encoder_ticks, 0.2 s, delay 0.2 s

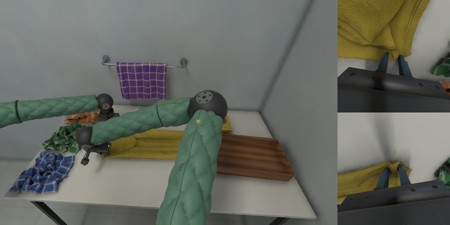R joints 110 20 -115 117 -103 68 -80, 671 66 18, 34 0 -94, 0 100 -1, 26. L joints 97 31 -102 93 95 -81 61, 832 75 16, 0 0 -100, 0 100 0, 26. Torso joints 488. Base. Camera 147 -282 745, 77 3 -64, 5 -100 2
3294,2273,741,3380,880,2826,1136,26,3146,2398,889,3103,3129,1126,2744,26,488,0,0,2048

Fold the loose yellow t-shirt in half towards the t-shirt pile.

3293,2279,739,3383,877,2824,1134,15,3143,2395,890,3102,3127,1129,2748,15,487,0,0,2048
